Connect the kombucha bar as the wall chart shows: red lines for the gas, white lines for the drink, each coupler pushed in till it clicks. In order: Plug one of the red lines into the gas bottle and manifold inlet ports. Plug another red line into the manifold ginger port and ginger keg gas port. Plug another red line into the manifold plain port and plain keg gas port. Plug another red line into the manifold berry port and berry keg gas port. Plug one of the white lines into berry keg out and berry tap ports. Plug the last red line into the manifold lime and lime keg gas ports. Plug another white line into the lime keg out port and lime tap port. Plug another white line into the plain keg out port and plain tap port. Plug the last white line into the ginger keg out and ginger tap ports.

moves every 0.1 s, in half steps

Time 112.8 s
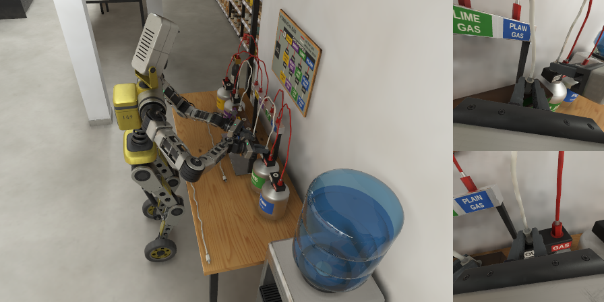C541 R557765563594528521522500402016e472730491 L544767588590519462461501408016e447776660

R504508501501500504500 L502508499501500504500
R504498501501498502500 L500498498500500502500
R504496501500498500500 L500496498
hold
hold
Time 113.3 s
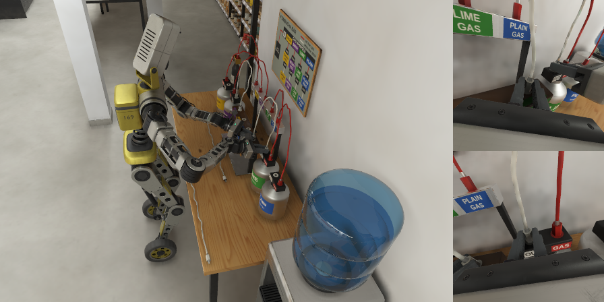C541 R557765563593529521522500403016e471730491 L544767588590520462461500408016e447776660

hold
R500500500500500500500
hold
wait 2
R500500500500500500513 L500496498499502498513
hold
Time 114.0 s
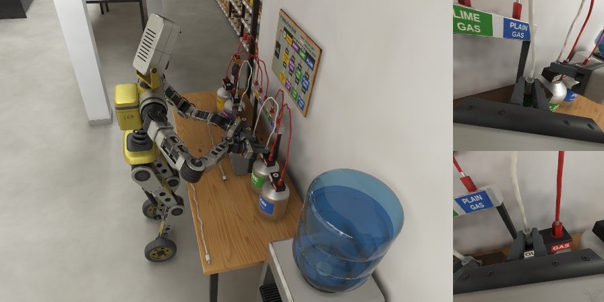C541 R557765563593529521522500403018e471730491 L544767588590520462461500408018e447776660

hold
hold
hold
R494498499 L495500505
R486494497 L484498507
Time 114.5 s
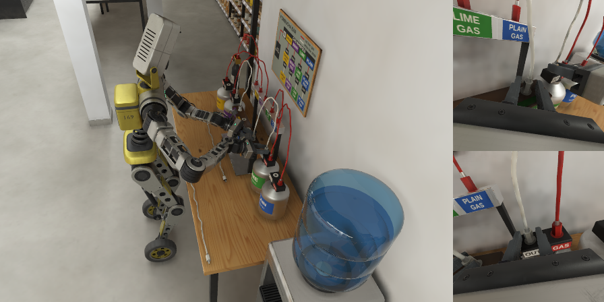C541 R557764563593529522522500403029e471730490 L543766588590519461460500408029e447776660

R473490492 L469496511501500502500
R459492484498498501500 L457494517503500503500
R455496473493494504500 L449496517507504506500
R462502462488490507500 L445502514512506509500
R474508455481486512500 L449510507517508514500
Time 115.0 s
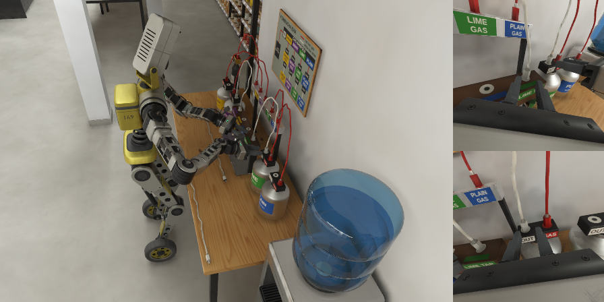C541 R547763557591533524526496404029e462725484 L531765592588525460458503409029e442778667

R486516447476482515500 L453516499521510517500
R493520443476480517500 L457518498522512520500
R493520441476478517500 L457522498524514520500
R493518441476478517500 L455522498524514520500
R493518441474478516500 L455520498524512520500e525480508
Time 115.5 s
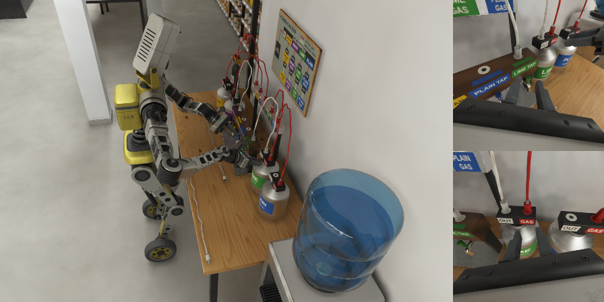C541 R544768543581550530544481412029e450719478 L520770592578546458448512416029e446775672

R493520441474478516500 L455518498524512520500
R491520440474478516500 L457518498524512520500
R491520440474478516500 L455518498524514520500
R492520439474478516500 L457518498522512520500
R492520439476478517500 L457518498522512520500
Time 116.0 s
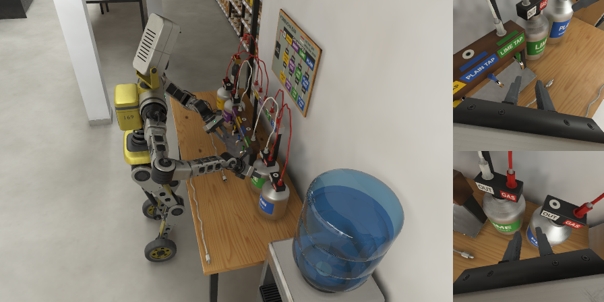C541 R542773524564571529566469431029e445717476 L506775591561570464434519427029e452770671

R489518440476478517500 L455520500524514520500
R482522438474478516500 L453522499525512518500
R472526434474478516500 L453524499525512518500
R459532429474478516500 L453530499524512520500
R447536426474478516500 L451534501524512520500
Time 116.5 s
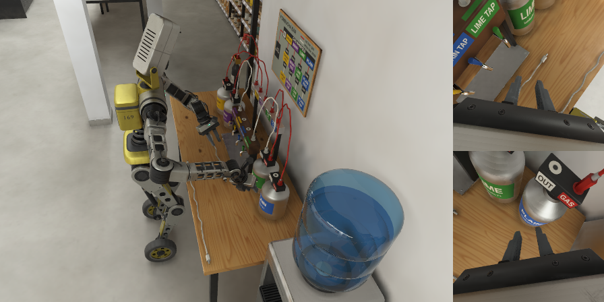C541 R537779508548585523581467452029e443716476 L495781591545586474423522439029e455768667

R440540424474478516500 L449536500522512520500
R436540423474480516500 L449536500522512520500e508494483
R434540423474480516500 L449538500524512520500e519480488
R436540421476478517500e472498496 L449538500524512520500e527470490
R435540419476478517500 L448536502524514520500e527468488
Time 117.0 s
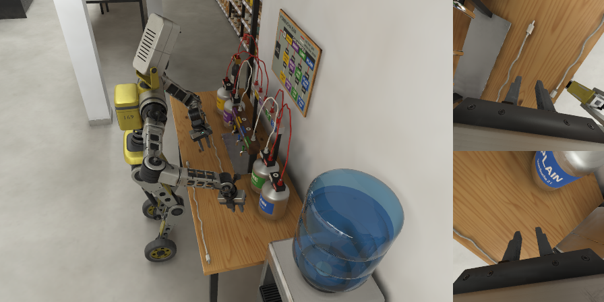C541 R519791485529595507594473481029e435714474 L479792591524597492413518455029e459765662

R436538421474480516500 L448536502524514520500e526468484
R434540421474480516500 L449536500522512520500e525468479
R434540421474478516500 L451536501522512520500e522470474
R436538421474478516500 L450534503524512520500e519470470
R436536421474480516500 L450532503524512520500e518470465
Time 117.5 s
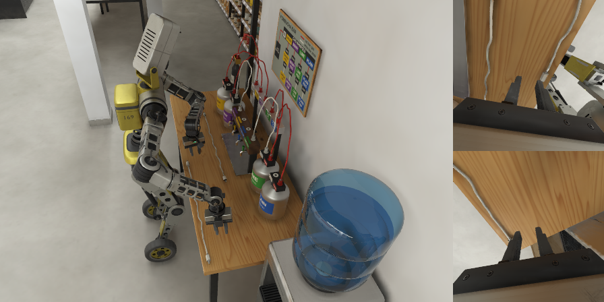C541 R501802463514598488599486506029e430713474 L465802592506599513405509469029e466756656

R441534427476482515500 L454530502520512519500e514474464
R449530437480484514500 L459526501517510516500e508482467
R462522452485488511500 L469520501514506511500e504486472
R474514469490492506500 L481514502508504508500e505488481
R489506485493496503500 L490506500505502505500e502492490
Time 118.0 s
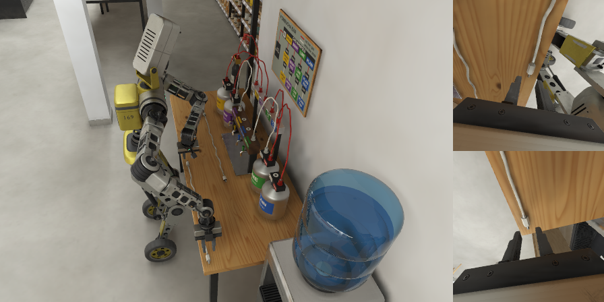C541 R489808448507596474598499520029e429712474 L456808592495596527403501478029e468751648

hold
hold
hold
R498510500500498500500 L500512500
R498524500 L500524500
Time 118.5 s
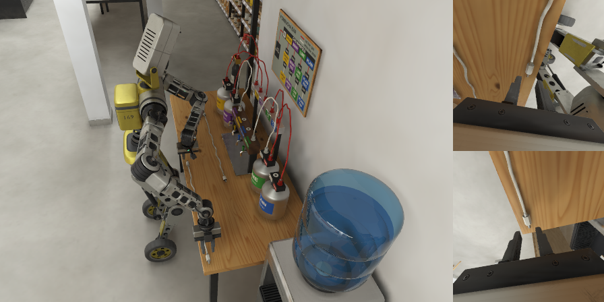C541 R488810447506596471598500522029e429712474 L455809592494596528402500478029e468751647

R500540500500498500500 L500540500
R500548500500498500500 L498550500
R500544500 L500546500
R500536500 L500534500
R500524500 L500522500
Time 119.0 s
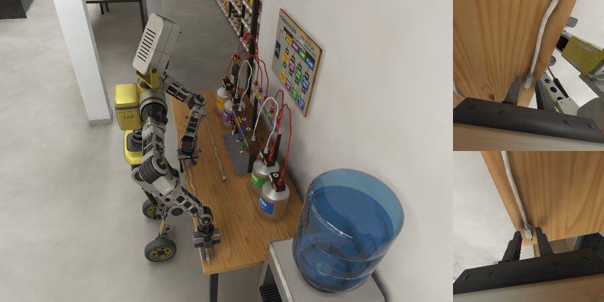C541 R488820447507596472597500523029e437715475 L455820592494596529402500478029e465755647

R500512500 L498514500
hold
R500502500
hold
hold
R500500500500500500471 L500500500500500500471
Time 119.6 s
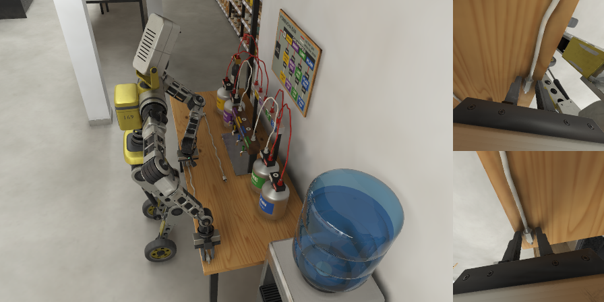C541 R488822447507596472597500523029e438716475 L455822592494596528402500478029e465756647

hold
hold
hold
R500496500 L500496500
R500488500 L500488500
R501476502502500499500 L504476501498498500500
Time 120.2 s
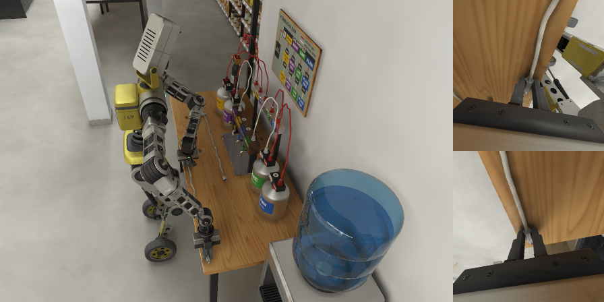C541 R488821447507596471597500523016e437715475 L455821592494596528402500478016e465755647

R506462510505504497500 L507464504496498499500
R512454517508508494500 L512456509493498496500
R521452525511514490500 L521452517489496493500
R529454534515520487500 L528456523483496492500
R534460539520522484500 L534460529479496491500
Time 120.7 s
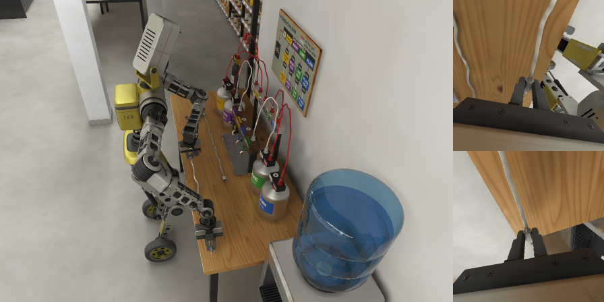C541 R492810452511597479599491512016e430712474 L459810595497598519403502475016e469751656

R538462542523524483500 L538462531478494491500
R539462544523526483500e480504499 L538464531478494491500
R539462542521526482500 L538464531478494491500
R539462542521524480500 L536464529478494489500
R539462542521524480500 L538464529478494489500
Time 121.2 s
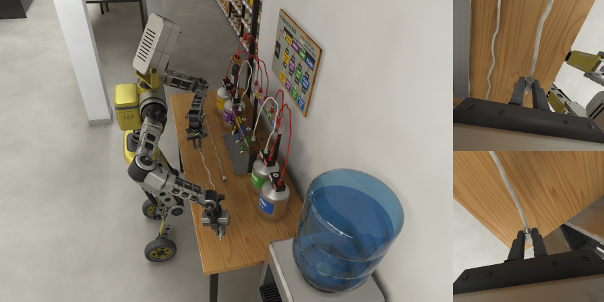C541 R503799464525597495596474485016e426712474 L469799604507600498405506469016e468746677

R539462542523526483500 L538462531478494491500
R539460542523526483500 L538462531478494491500
R539460542521524482500 L538462531478494489500
R539460542521524480500 L538462531478494489500
R540460540523526481500 L538462531478494491500e467478564
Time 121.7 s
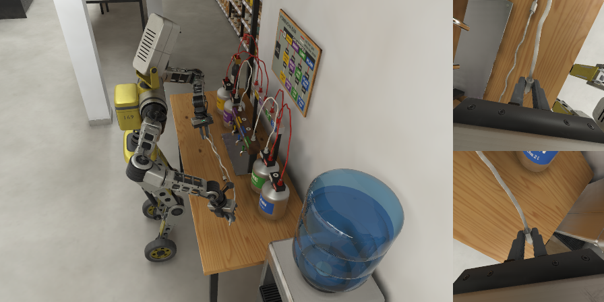C541 R514788476542591506583465457016e424712474 L480789613518596477408508462016e460742696

R538460540523526483500 L538462531478496491500e464480557
R538460542521524482500 L538460531478496489500
R539460544521524482500 L538462529478494491500
R539460544521524482500 L538464529478494491500
R539462544521524480500 L538464529478494489500
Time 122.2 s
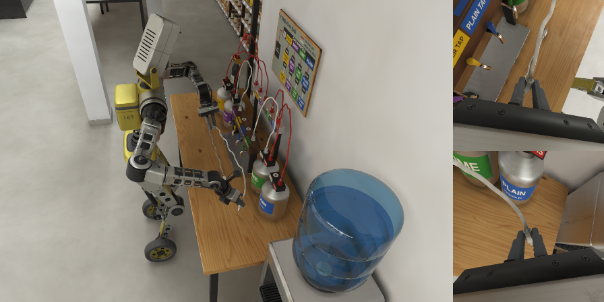C541 R523778486557582511566464434016e423712474 L489779620527588461410508456016e449738711

R539460544523526481500 L538462529476494488500
R539460544523526483500 L539462528476494490500
R539462544523526483500 L539462528478494491500
R539462544521526480500 L538464529478494489500
R537460544521526480500 L538464529478494489500
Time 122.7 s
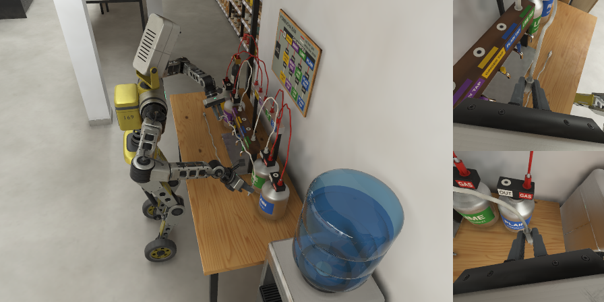C541 R535766500574566510538471412016e427713474 L501768629539573443414506449016e439736719

R537460544523526483500 L538462529478494491500
R538462542523526483500 L538460529476494490500
R536462541523526483500 L538462531476494488500
R536460541523526481500 L538462531478494489500
R536460539521526480500 L539462528478492489500
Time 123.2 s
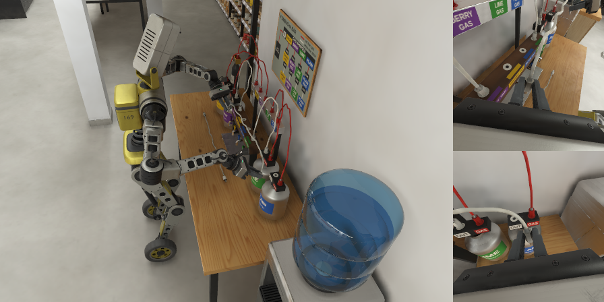C541 R545755512586551503512486402016e436717474 L511757638549555432417503444016e431736723

R536464537521524482500 L540464522478490489500
R535472533518520484500 L542474506481486492500
R535480527514514485500 L543484481485480492500
R533492518509508490500 L540492460490476491500
R528502511504504493500 L538500443494474492500
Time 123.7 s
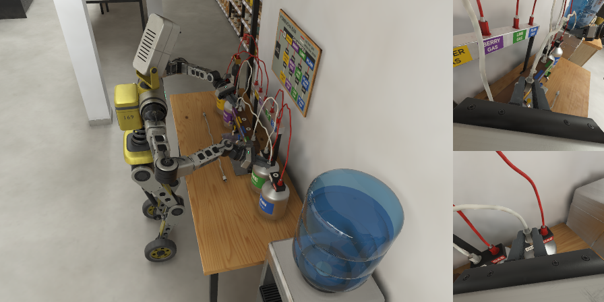C541 R555749520592538495495499400016e449717477 L523751636563539433427501431016e435740720

R525504508500502492500 L538506435496472493500e549568440
R527506506500500492500 L542506428496468493500e551592413
R529508507500500492500 L546508425494464492500e549590394
R528508504500500492500 L543506430494464492500
R523506505499500494500 L535506440495470495500
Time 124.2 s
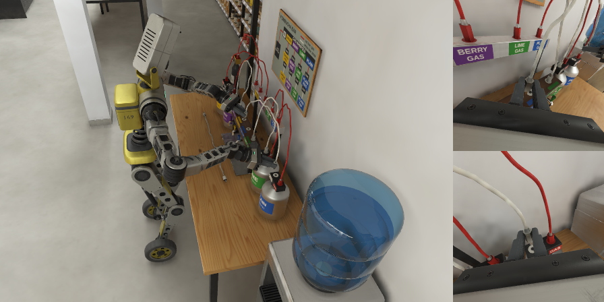C541 R562750522595531495494500400016e456718480 L535753617582532453450501413016e448760697

R515504506499500496500 L525504456497478497500
R509502504 L515502473499486498500
L507502487
R502500500
hold
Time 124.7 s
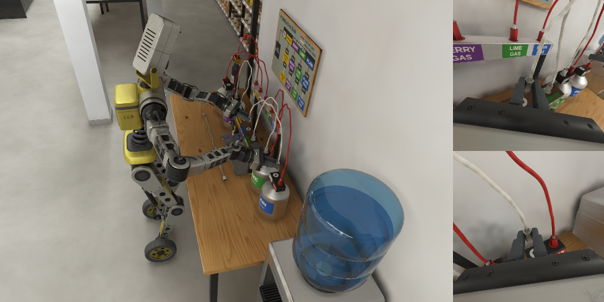C541 R565751523596529494494500400016e458719481 L539753610588529462461500408016e451765685

hold
hold
R500506500 L500506500
R500516500500500498500 L500514500500500498500
R500528500 L500526500
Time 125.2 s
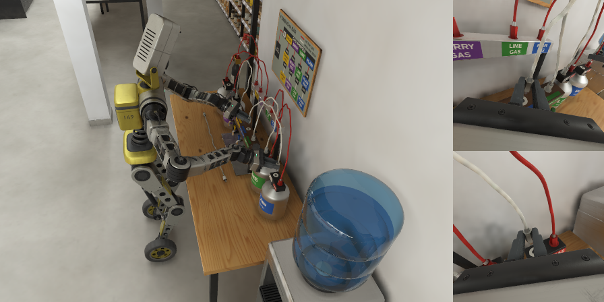C541 R565754523596528494494500400016e458719481 L539756610588529462460501408016e451766685

R500534500 L500536500499500498500
R500534500 L500536500499500498500
R500530500500500498500 L498530501
R500524500e508496502 L498524500
R500518500e507496504 L500520500
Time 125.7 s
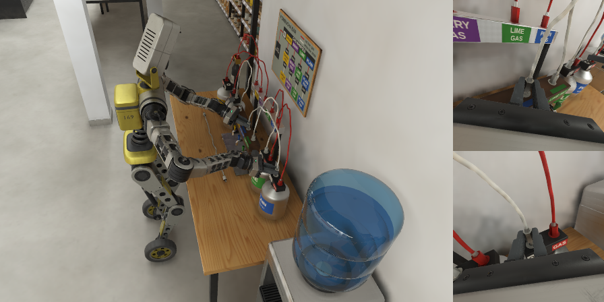C541 R565761523596527495494500400016e460721482 L539764610589527462461501408016e446770685

R500510500 L500512500
R500512500 L498512500
hold
hold
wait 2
R502516499501500504500 L500516500501500504500
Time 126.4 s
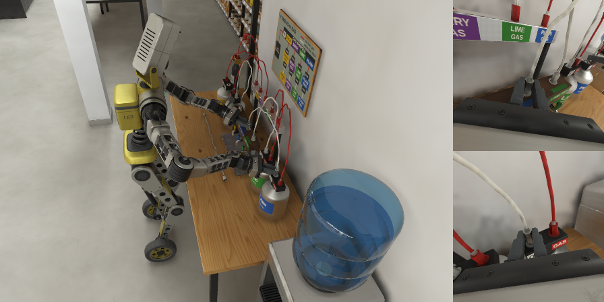C541 R565762523596527494494500400016e461721483 L539765610589526462461501408016e445771684

R502524499501500506500 L500524500503500507500
R502532500501500506500 L500532498503500507500
R502542499500500508500 L500542498504500509500
R502546499 L500546498504500511500
R502538499502500511500
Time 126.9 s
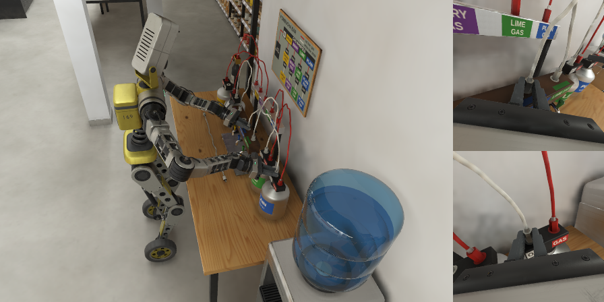C541 R565765523596527494494500400016e462721483 L539767610589527462461501408016e445771684

R502530499500500508500 L500530500
R502520500 L500520500503500507500
R500508500501500504500 L498508500501500504500e504496507
R500498500 L498498500
R500496500500500502500 L498496500500500502500
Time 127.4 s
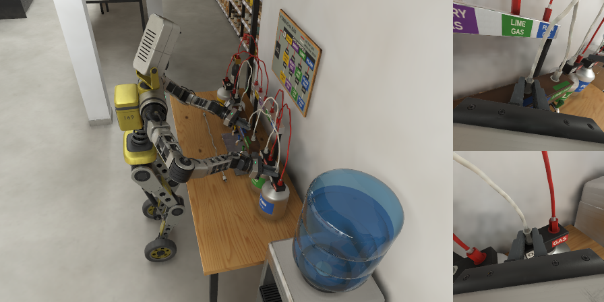C541 R565765523596529494494500400016e461722483 L539767610588528462461501408016e446771685

L498496500500500500500
hold
hold
hold
R500496500500500498513 L498496500500500500513
hold
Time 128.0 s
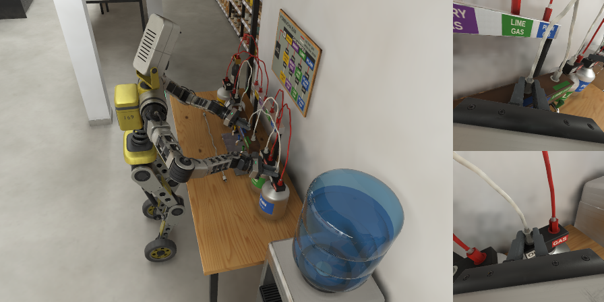C541 R565764523596528494494500400030e461721483 L539767610588529463461501408016e446771684

hold
hold
R494502501 L495502503
R485500501 L486498507
R471494501500498502500 L474494514
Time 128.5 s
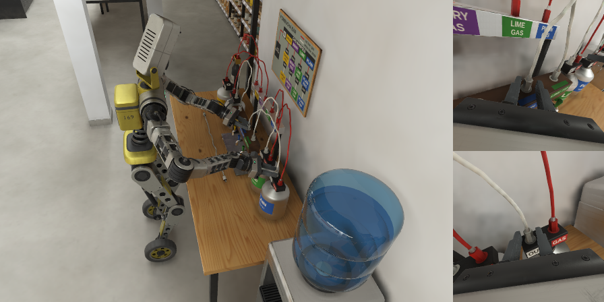C541 R564764523596528494494500400029e460721482 L537766611588528463461501408029e445771685

R458492503498496501500 L462492522501502502500
R454490504495494505500 L452492530505504505500
R458494505489490510500 L452496538510506509500
R470496505485484513500 L458500546514508511500
R483500504482480516500 L466502550517510514500
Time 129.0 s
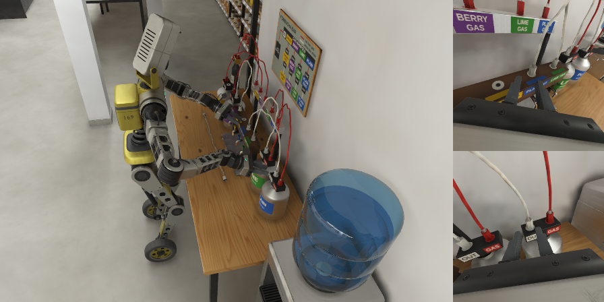C541 R553762524594535500503492400029e451719478 L525764620585536461457504410029e439767698

R491502504479478518500 L472504551521512517500
R493504504477476517500 L476506552521512517500
R493504503477476519500 L475504554521512517500
R493504503477478519500 L473504553521512517500
R493502503477476519500 L473504555521512517500
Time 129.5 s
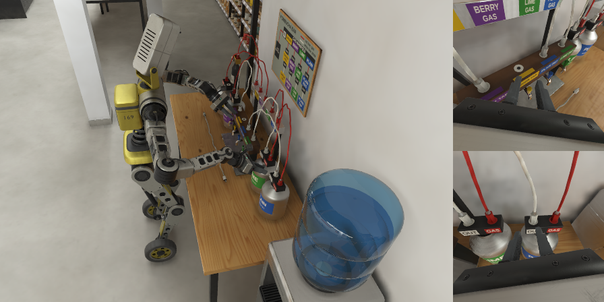C541 R551763524585552510526475407029e447718477 L517765635573556461446513417029e436753713

R491504502479476520500 L473504553521512517500
R491504502479476520500 L473504553523512518500e486448534
R491506502477476519500 L473504553520512519500
R491504502477476519500 L473504555520512519500
R490504500477476519500 L471504555521512517500
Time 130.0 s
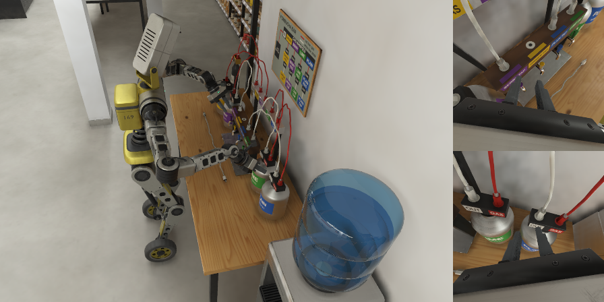C541 R548764525571569515552464422029e449717477 L510766649557575466434519428029e432740721

R492502500477476519500 L473504555521512517500
R492502500477478519500 L473504555521512517500
R490504500477478519500 L473502555521512517500
R490504500477476519500 L472502557523512518500
R489506502477476519500 L472506557523512518500
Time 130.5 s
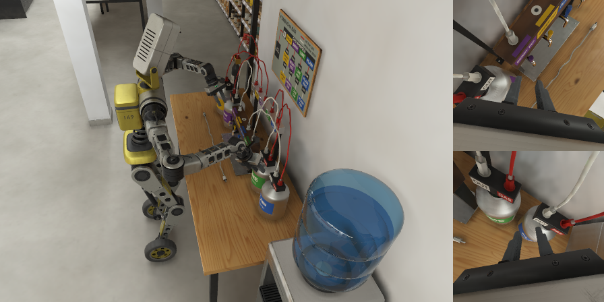C541 R545764525554583513574461445029e455716480 L502767665541588477423520440029e427733725

R484512508477478519500 L470512557521512517500
R475524521477478517500 L469522554521512517500
R463538535479476518500e527494515 L466536556521512517500e491496502
R454554547479476520500 L466550556521512517500e483500504
R450560556477478519500e542502524 L466558558521512517500e478500505
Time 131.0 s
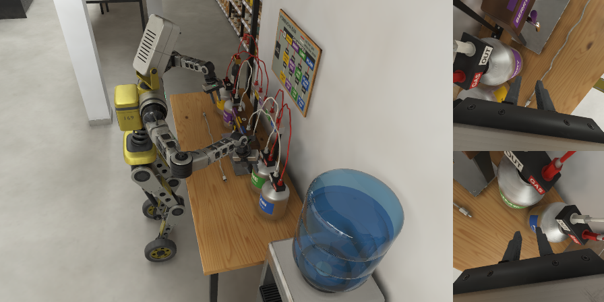C541 R537773532536593504590466471029e463715483 L493775680523597491413517454029e422731727

R444568563477478519500 L464562557521512517500e481500504
R442568564477478519500 L464564555521512517500
R442566562477476519500 L464562555521510517500
R444566563479476520500 L462562557523512518500
R444566563479478520500 L464560557523512518500
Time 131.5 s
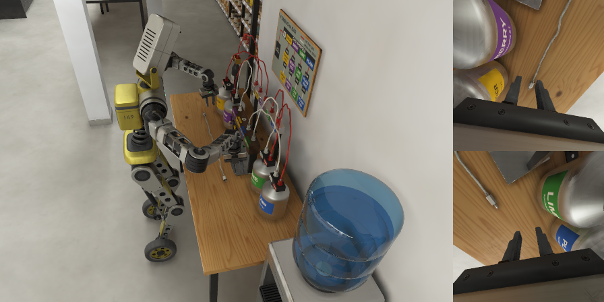C541 R521791549519598489598481499029e477719494 L483792696507599509406510467029e417732728

R444566563479478520500 L464560555521512517500
R447562560479478518500e557522573 L467558552519512515500
R453554553482480516500 L471552547518510512500
R464540539487486513500 L477538538514508509500
R476528525492490508500 L484524523508504508500
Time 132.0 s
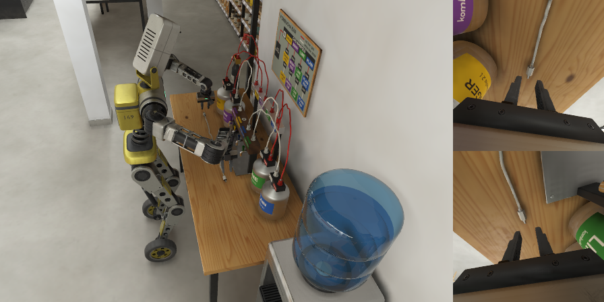C541 R508807564507596474598498519029e491726513 L474807709496596526403502478029e415735728

R487514513495494503500 L491512512505502505500
R494506507498498501500 L497506503
hold
hold
hold
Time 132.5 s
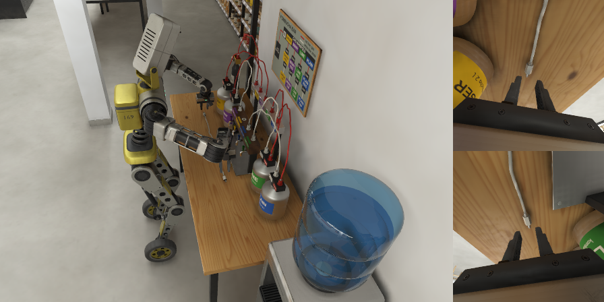C541 R506809566506596471598500521029e493727516 L473809711494596528402500479029e416735728

R500510500 L502510500
R500524500 L502522500
R500540500500498500500 L500538500
R500548500 L500548500500498498500
R500544500 L500546500
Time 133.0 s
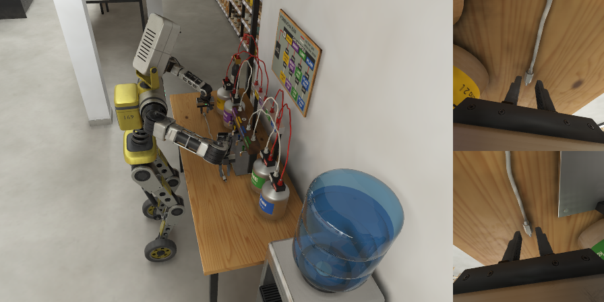C541 R506818566506596472598500522029e493732518 L473818711494596528403500478029e417738727

R500536500 L502536500
R500522500 L500524500
R500512500 L500512500
L500504500
R500502500
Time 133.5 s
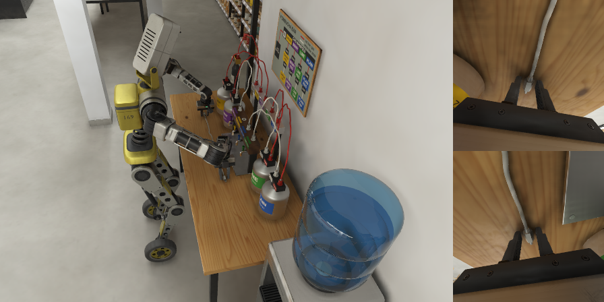C541 R506822566507596472597500522029e492735519 L474822711494596528403501478029e418741726

hold
hold
R500500500500500500471 L500500500500500500471
hold
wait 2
R500498500
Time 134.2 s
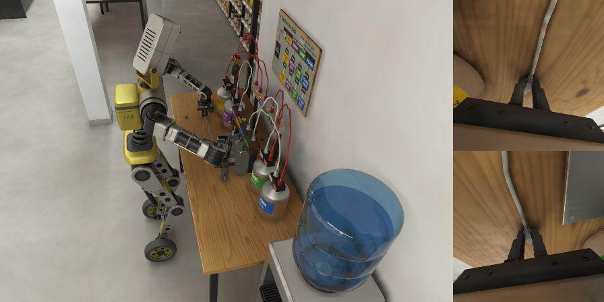C541 R506822566507596472597500522016e492735519 L474822711494596528403501478016e418741726

R500492500 L500492498
R500482500 L500482498
R500468502504500501500 L500468500499498498500
R501458506506500499500 L502458500497494495500
R500452510510502500500 L501452502494490490500
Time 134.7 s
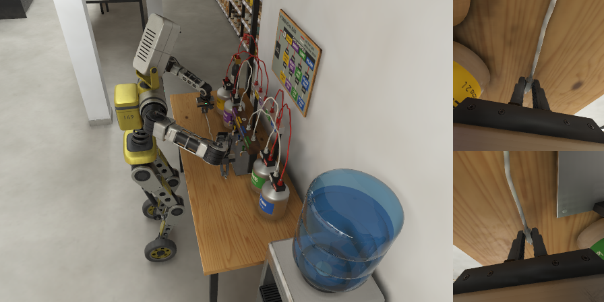C541 R506815567507597475597499522016e492731517 L474815711496596526403503475016e416738727

R501452513516506500500e492468471 L501452504489486485500
R500456516523506499500e487476468 L503454507486482480500
R500458518527506500500e482482465 L504458507485478478500
R502458519527508500500 L504460507483478477500
R502460519527508500500 L504460507483478476500
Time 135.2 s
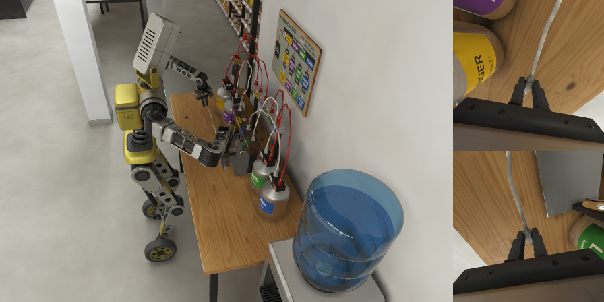C541 R507802572506600497599495515016e488725508 L475802713512598514412517456016e405729730

R502460519527508500500 L504460507485478476500
R502458519527508500500 L504458507485478476500
R502458519527508498500 L506458508483478476500
R501458521527506498500 L506458510483478477500
R501458521527506500500 L506458510483478476500
